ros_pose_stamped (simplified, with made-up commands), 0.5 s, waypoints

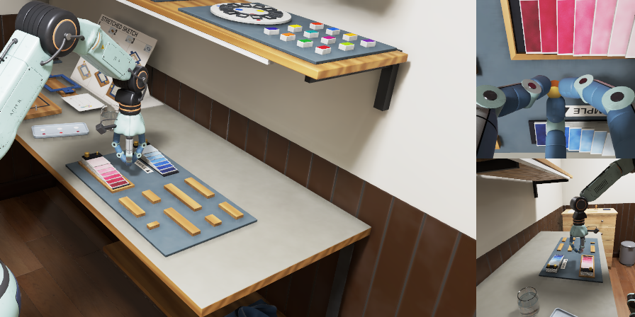R 456 248 72, 0 0 -100, 40 92 0, 8, tips 0 -14 147, 10 6 146, -10 6 146. Base. Camera -144 -1111 833, 53 72 -44, 83 -54 10
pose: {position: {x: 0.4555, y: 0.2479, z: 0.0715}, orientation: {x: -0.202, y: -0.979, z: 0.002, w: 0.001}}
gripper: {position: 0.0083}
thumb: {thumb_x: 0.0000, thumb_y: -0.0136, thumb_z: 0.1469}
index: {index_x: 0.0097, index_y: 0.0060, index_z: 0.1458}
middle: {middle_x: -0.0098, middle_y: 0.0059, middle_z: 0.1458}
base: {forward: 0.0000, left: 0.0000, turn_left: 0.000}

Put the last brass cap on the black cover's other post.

pose: {position: {x: 0.4253, y: 0.3428, z: 0.0712}, orientation: {x: -0.203, y: -0.979, z: 0.002, w: 0.003}}
gripper: {position: 0.0000}
thumb: {thumb_x: 0.0000, thumb_y: -0.0009, thumb_z: 0.1406}
index: {index_x: -0.0032, index_y: -0.0018, index_z: 0.1377}
middle: {middle_x: 0.0032, middle_y: -0.0018, middle_z: 0.1376}
